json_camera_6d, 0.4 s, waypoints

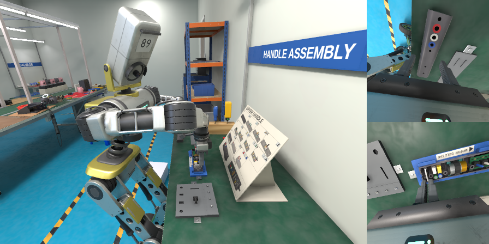R 85 188 811, 4 93 35, 0 -35 94, 6. L -22 60 1209, 4 99 12, 100 -3 -3, 62. Base. Camera 524, -4 -94 -35
{"right": {"position": [0.085, 0.188, 0.811], "rotation": [-0.999, 0.041, 0.014, -0.001, -0.352, 0.936], "gripper": 0.006}, "left": {"position": [-0.022, 0.060, 1.209], "rotation": [0.029, -0.118, 0.993, 0.999, -0.033, -0.033], "gripper": 0.062}, "base": [0.000, 0.000, 0.000]}

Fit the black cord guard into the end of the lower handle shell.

{"right": {"position": [0.074, 0.166, 0.754], "rotation": [-0.934, -0.090, 0.346, 0.355, -0.347, 0.868], "gripper": 0.008}, "left": {"position": [-0.022, 0.060, 1.209], "rotation": [0.029, -0.119, 0.993, 0.999, -0.033, -0.033], "gripper": 0.062}, "base": [0.000, 0.000, 0.000]}
